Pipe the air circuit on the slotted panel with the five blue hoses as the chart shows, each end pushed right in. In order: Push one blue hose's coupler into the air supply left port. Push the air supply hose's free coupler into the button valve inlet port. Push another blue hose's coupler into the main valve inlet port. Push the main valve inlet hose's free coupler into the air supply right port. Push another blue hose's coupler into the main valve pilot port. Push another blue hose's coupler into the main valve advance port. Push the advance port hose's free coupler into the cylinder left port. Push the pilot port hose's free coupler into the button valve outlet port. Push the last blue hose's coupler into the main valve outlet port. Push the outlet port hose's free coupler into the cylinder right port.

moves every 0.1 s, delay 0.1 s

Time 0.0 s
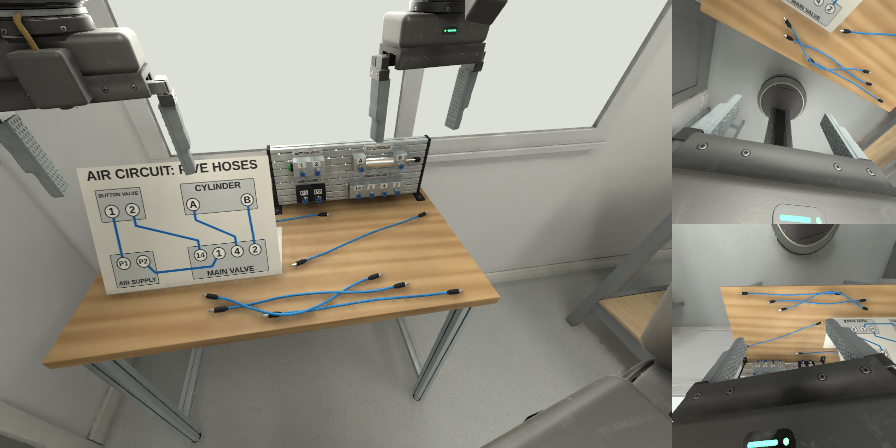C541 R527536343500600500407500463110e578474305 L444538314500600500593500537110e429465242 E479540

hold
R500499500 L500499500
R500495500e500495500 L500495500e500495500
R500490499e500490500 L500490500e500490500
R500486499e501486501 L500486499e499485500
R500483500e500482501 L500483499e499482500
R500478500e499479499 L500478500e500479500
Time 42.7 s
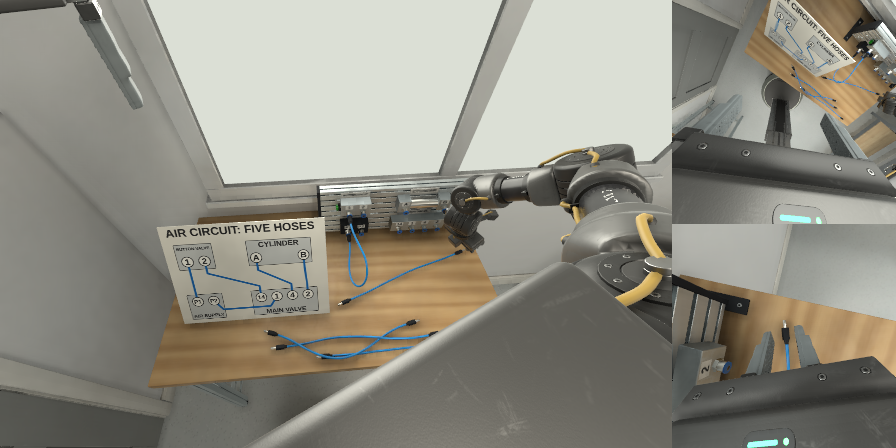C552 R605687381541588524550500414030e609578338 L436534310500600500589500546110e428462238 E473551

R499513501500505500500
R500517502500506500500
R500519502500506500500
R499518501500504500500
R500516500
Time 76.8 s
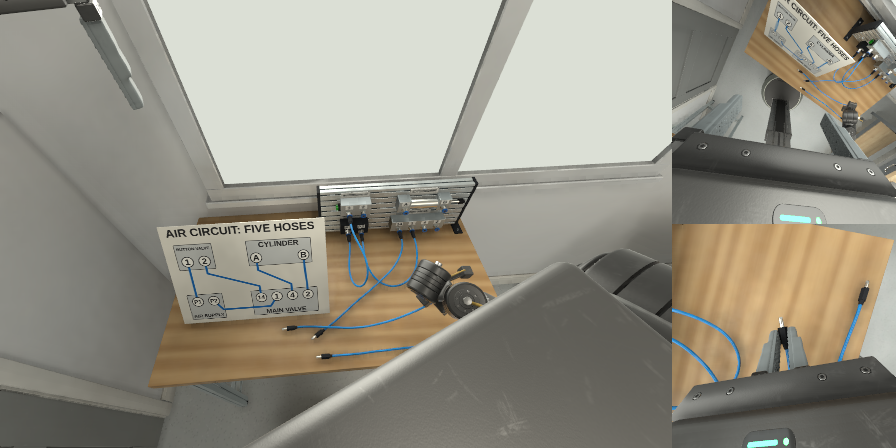C552 R574682334541588523554497416012e611627271 L436534310500600500589500546110e428462238 E473551

R529474532501482496500
R526476532502482496500
R523480531502482497500
R517486530501482497500
R509492531501482498500
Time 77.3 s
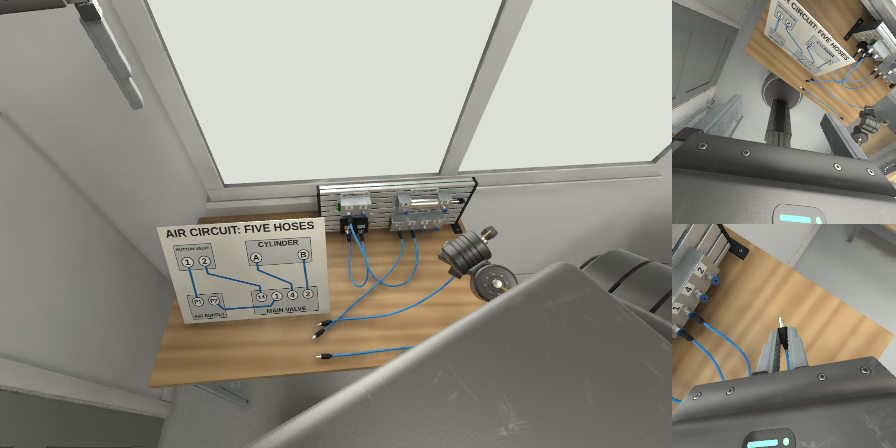C552 R589669352535586537579494439012e605631263 L436534310500600500589500546110e428462238 E473551

R499501531501482499500
R490510531500482500500
R485514531499481501500
R481518530499481502500e446510528
R479520529499482503500e464503531
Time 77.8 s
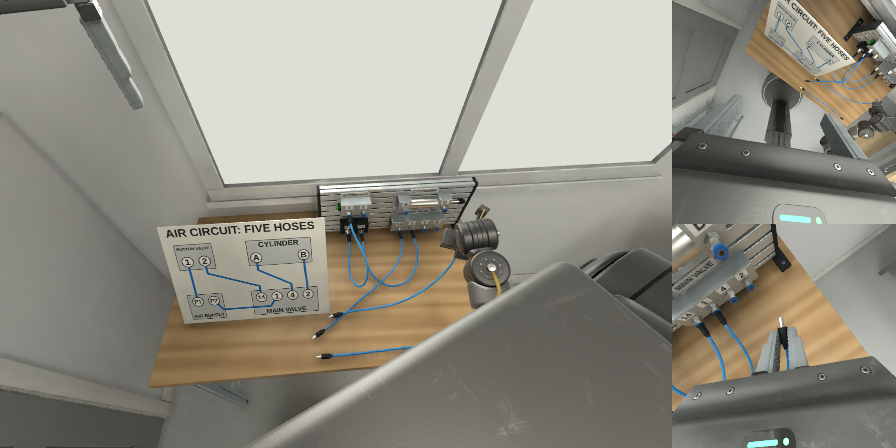C552 R589670368521586546595493470012e574643268 L436534310500600500589500546110e428462238 E473551

R480521526499482504500e479499531
R481521522498483504500e488497529
R485519519498485503500e500496524
R489518517499489503500e511495519
R492517516500493502500e519495514
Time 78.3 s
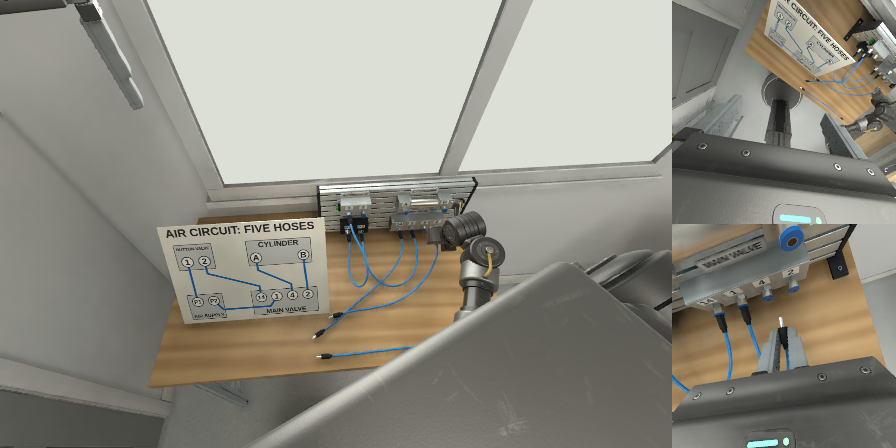C552 R579681382501588547600498502012e565643283 L436534310500600500589500546110e428462238 E473551

R495514513500496502500e518495511
R498510509e514496508
R499504505
hold
hold
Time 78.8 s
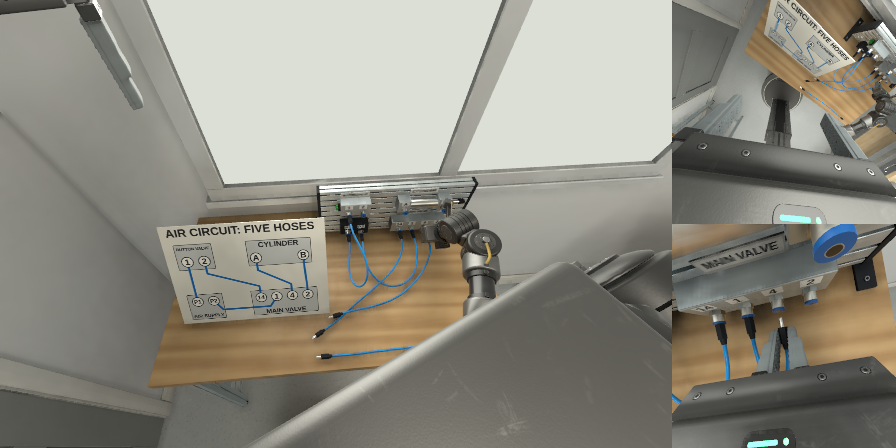C552 R577688388495588547600501509012e572641288 L436534310500600500589500546110e428462237 E473551

hold
R500501501500500499500
R500501503e509497503
R500500504e510497505
R500500505500500500508e508497505
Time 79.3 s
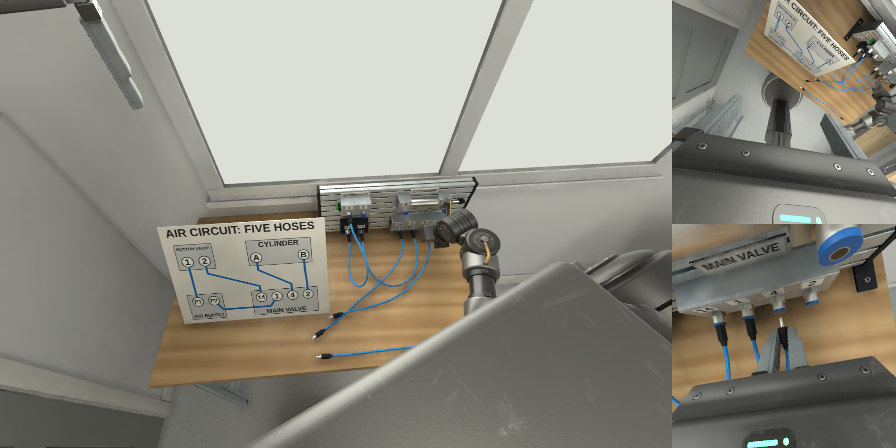C552 R577688389496588547600500509012e574640288 L436534310500600500589500546110e428462238 E473551

R499500505e507497506
R499499506e508496506
R499499507e507496508
R499500509e507495510
R499500511e507495510
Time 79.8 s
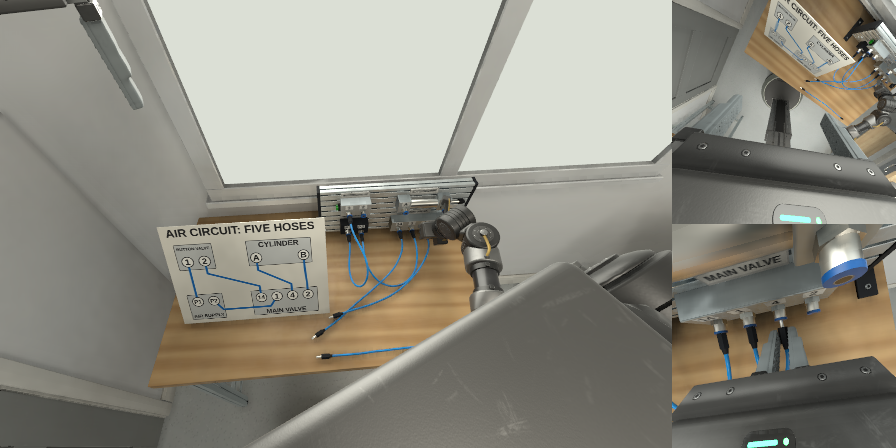C552 R576688392496588546600500508013e579639292 L436534311500600500589500546110e428462238 E473551

R499500511e507495509
Re508496507
R500500507
R500500506501500500500
hold
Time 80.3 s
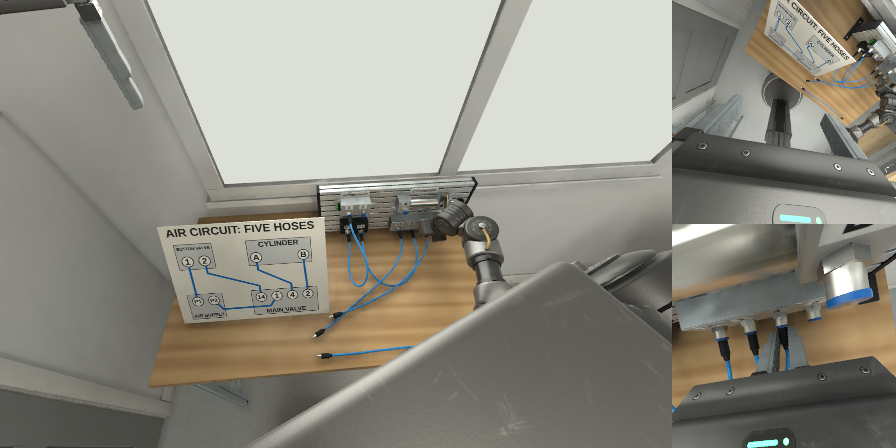C552 R576688394496589546600500509013e582637296 L436534311500600500589500546110e428462238 E473551

R500500502
R501499499
R500499498
R500499497
hold
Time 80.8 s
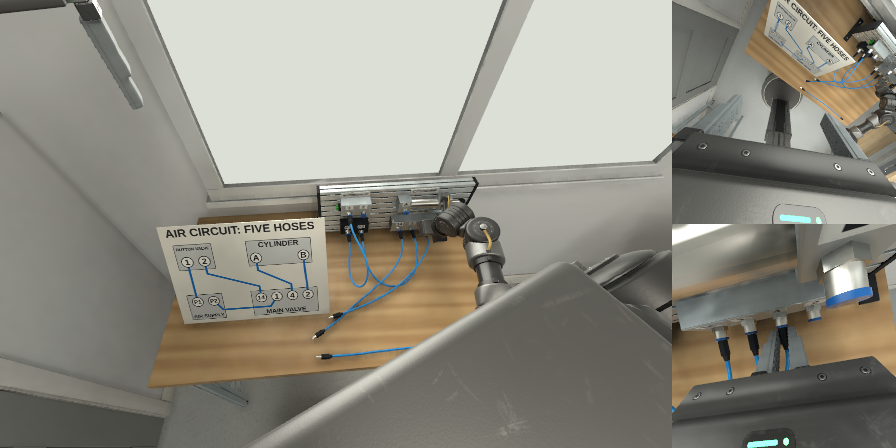C552 R576688393496589546600500509013e582637293 L436534310500600500589500546110e428462237 E473551

hold
hold
hold
R499499497500500500514
R500499497500500500513
hold
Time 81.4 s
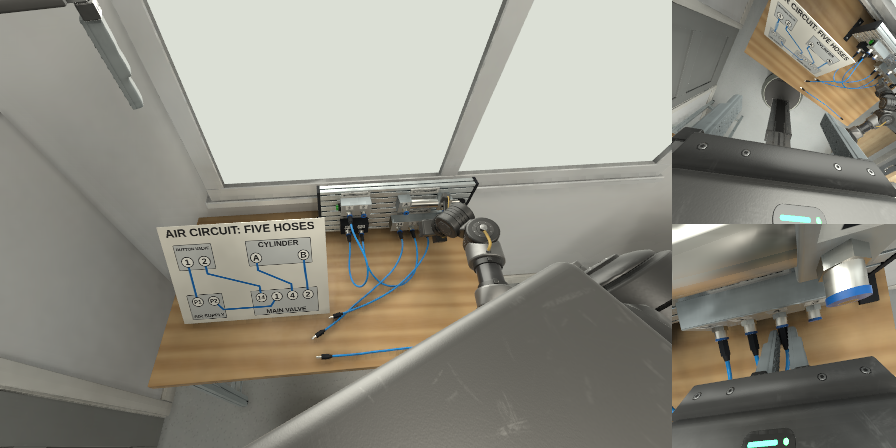C552 R576688393496588547600500508013e582637293 L436534310500600500589500546110e428462237 E473551

R500499497
hold
hold
R500496499
R500487495
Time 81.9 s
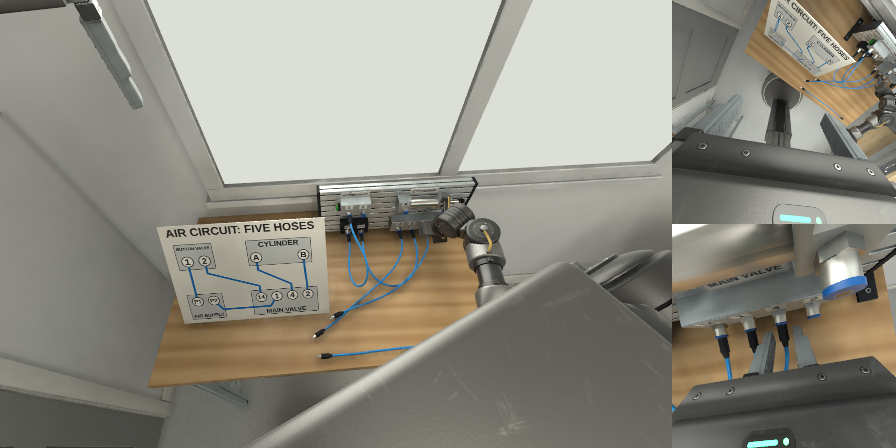C552 R576688393496588547600500508026e582637293 L436534310500600500589500546110e428462238 E473551

R499479489501497499500
R497476483502493499500
R494479478503489498504
R491485475504486498500
R488489474504483498500
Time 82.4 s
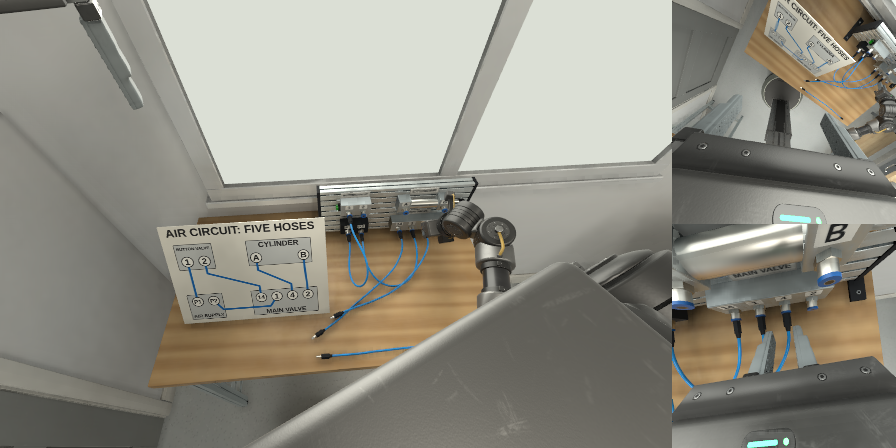C552 R575678386493587549598497518029e580639289 L436534310500600500589500546110e428462238 E473551

R485491473503482498500e521497483
R483491472502482499500e535491483
R481491471501481500500e539488486
R479492471501481500500e539486489
R476493471500481500500e539483492
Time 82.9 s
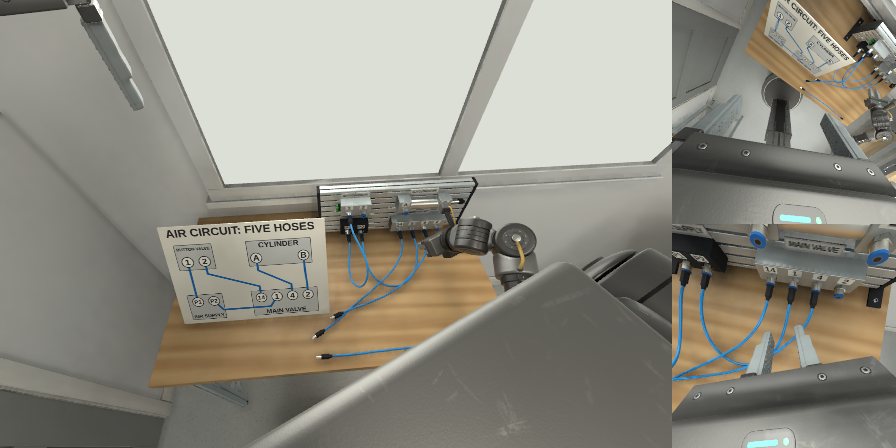C552 R567672371480584550587492548030e591637280 L436535310500600500589500546110e428462238 E473551

R475494472499481500500e537481497
R474494472499481500500e534479501
R473495472499481500500e531479505
R472497473499481501500e527479510
R471498474498481501500e523480515
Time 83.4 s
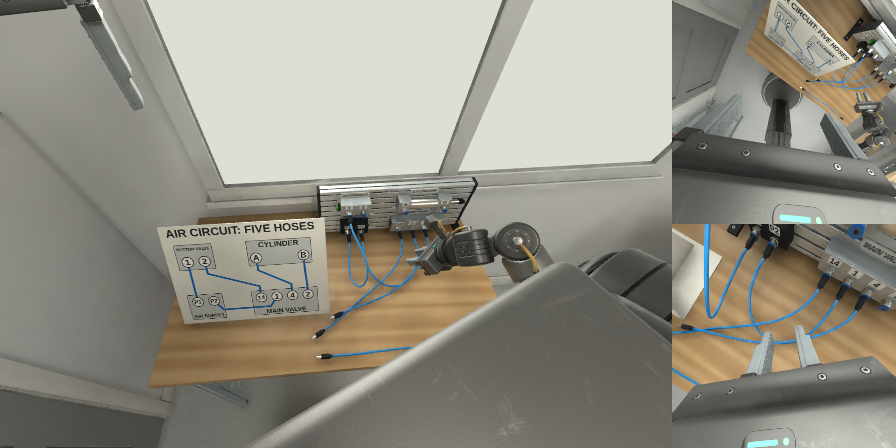C552 R554669355466585541566491575030e610627278 L436535310500600500589500546110e428462238 E473551

R470499475498481500500e518481520
R469501476498481500500e511486521
R469503476498481501500e504490521
R468504477498481501500e498495521
R468505479498482501500e491500521
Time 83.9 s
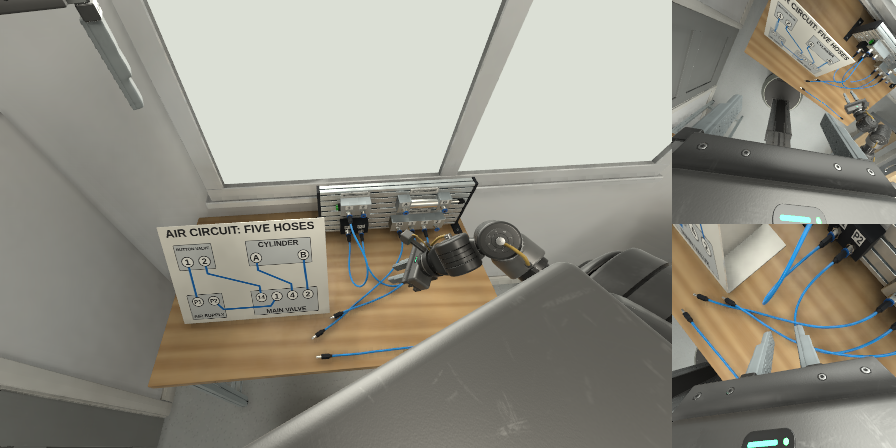C552 R537669342454586524536493593030e617619288 L436534310500600500589500546110e428462238 E473551

R468506480498482501500e488501524
R468507480498481500500e485502525
R468508482499481500500e483501526
R467510483499482500500e479503525
R468513485498482500500e475504526
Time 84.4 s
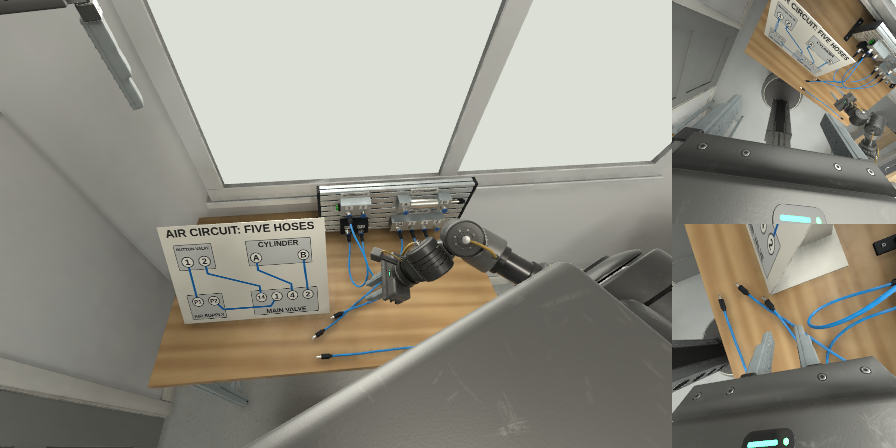C552 R520673331449586504502496600030e610620301 L436535310500600500589500546110e428462238 E473551

R469515488498482500500e471505525
R471517492498483499500e470503526
R476519497499485498500e470504522
R481519500499489499500
R488518500499493499500
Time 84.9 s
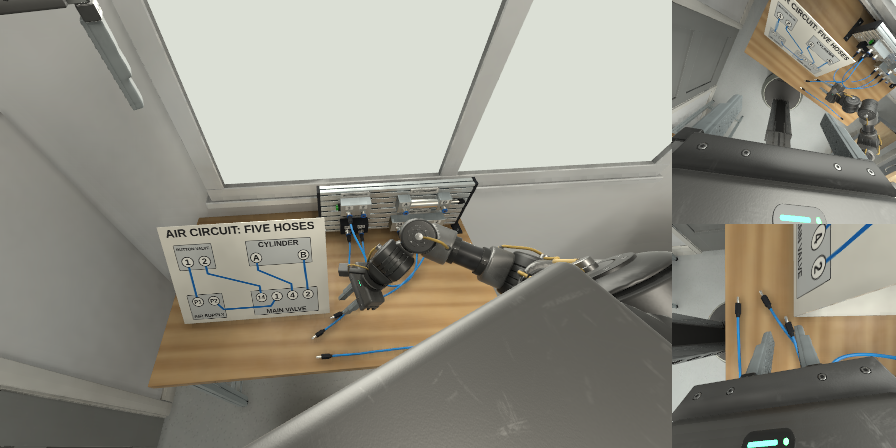C552 R504682325452586486470499595030e594622314 L436534310500600500589500546110e428462238 E473551

R495512500
R499505500501499500500
R500501500
R500500500
hold
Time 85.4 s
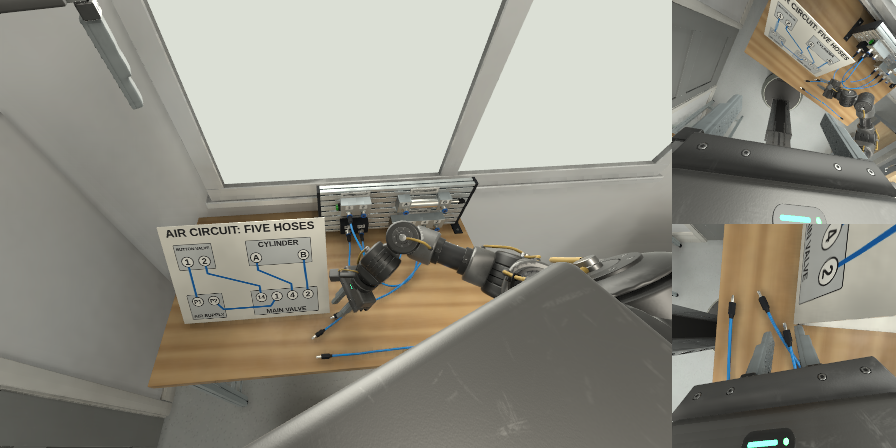C552 R500687326454587482463499593030e589624315 L436534310500600500589500546110e428462238 E473551

R497503499500500500480
R492508496499500500500
R487513494499499500500
R485516494
R488517495
